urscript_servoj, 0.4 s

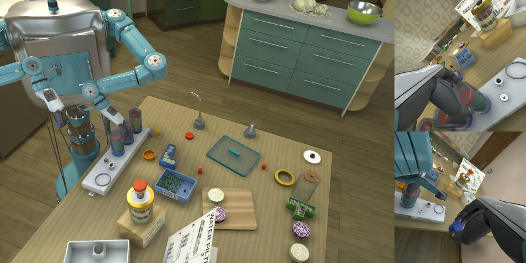R joints 83 37 -84 136 49 -90 81, 375 -78 279, 0 0 -100, 96 28 0, 23, tips 15 25 124, 21 62 126, 4 62 125. L joints 79 23 -103 117 47 -110 141, 392 125 158, 0 0 -100, -69 -72 0, 56, tips 15 -11 124, 21 -82 125, 4 -82 125. Torso joints 438. Base. Camera 1391 -49 1146, -63 36 -69, 42 90 9
servoj([1.4569, 0.6476, -1.4657, 2.3749, 0.8503, -1.5692, 1.4061]) # right
rq_move(195) # right
set_thumb([0.015, 0.025, 0.124]) # right
set_index([0.021, 0.062, 0.126]) # right
set_middle([0.004, 0.062, 0.125]) # right
servoj([1.3734, 0.4037, -1.7972, 2.0386, 0.8276, -1.9125, 2.4650]) # left
rq_move(107) # left
set_thumb([0.015, -0.011, 0.124]) # left
set_index([0.021, -0.082, 0.125]) # left
set_middle([0.004, -0.082, 0.125]) # left
set_torso([0.438])
set_base([0.000, 0.000, 0.0000])

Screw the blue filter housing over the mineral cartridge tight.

servoj([1.4572, 0.6484, -1.4651, 2.3738, 0.8512, -1.5678, 1.4045]) # right
rq_move(235) # right
set_thumb([0.017, 0.039, 0.121]) # right
set_index([0.020, 0.052, 0.122]) # right
set_middle([0.004, 0.057, 0.123]) # right
servoj([1.4938, 0.6055, -1.9698, 2.2312, 0.5690, -1.4789, 1.9390]) # left
rq_move(158) # left
set_thumb([0.017, -0.039, 0.120]) # left
set_index([0.021, -0.064, 0.123]) # left
set_middle([0.004, -0.073, 0.124]) # left
set_base([0.000, 0.000, 0.0002])
